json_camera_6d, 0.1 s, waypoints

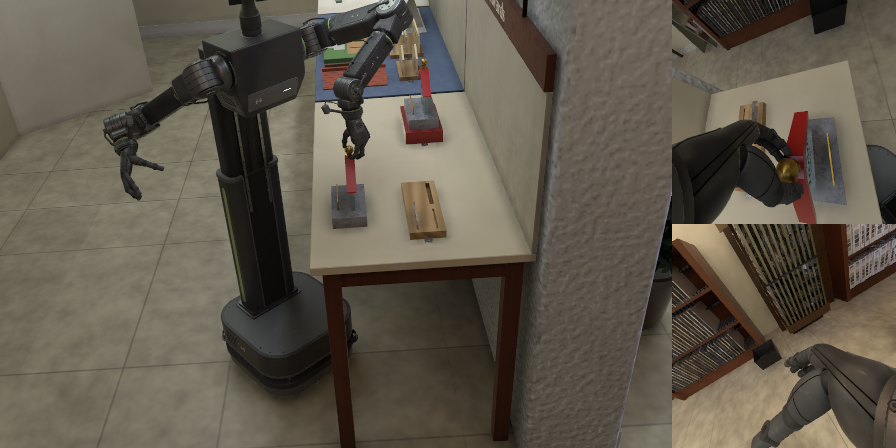R -509 -118 1930, 84 53 -6, -49 73 -48, 81, tips 13 -10 103, 18 89 104, 3 90 105, -11 90 102, -24 88 86. L 41 -226 2184, -24 53 81, -58 -75 32, 34, tips 13 -16 104, 20 -62 105, 5 -63 105, -9 -33 56, -18 -32 50. Base. Camera 1246, -7 -83 -55
{"right": {"position": [-0.509, -0.118, 1.930], "rotation": [0.214, -0.435, -0.874, -0.491, 0.726, -0.482], "gripper": 0.081, "thumb": [0.013, -0.010, 0.103], "index": [0.018, 0.089, 0.104], "middle": [0.003, 0.090, 0.105], "ring": [-0.011, 0.090, 0.102], "little": [-0.024, 0.088, 0.086]}, "left": {"position": [0.041, -0.226, 2.184], "rotation": [-0.782, 0.394, -0.483, -0.577, -0.750, 0.323], "gripper": 0.034, "thumb": [0.013, -0.016, 0.104], "index": [0.020, -0.062, 0.105], "middle": [0.005, -0.063, 0.105], "ring": [-0.009, -0.033, 0.056], "little": [-0.018, -0.032, 0.050]}, "base": [0.000, 0.000, 0.000]}

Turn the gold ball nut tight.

{"right": {"position": [-0.508, -0.118, 1.930], "rotation": [0.215, -0.436, -0.874, -0.492, 0.725, -0.483], "gripper": 0.081, "thumb": [0.013, -0.010, 0.103], "index": [0.018, 0.089, 0.104], "middle": [0.003, 0.090, 0.105], "ring": [-0.011, 0.090, 0.102], "little": [-0.024, 0.088, 0.086]}, "left": {"position": [0.043, -0.226, 2.184], "rotation": [-0.277, 0.552, -0.787, -0.873, -0.487, -0.034], "gripper": 0.033, "thumb": [0.013, -0.016, 0.104], "index": [0.021, -0.061, 0.105], "middle": [0.005, -0.063, 0.105], "ring": [-0.009, -0.033, 0.056], "little": [-0.018, -0.033, 0.050]}, "base": [0.000, 0.000, 0.000]}
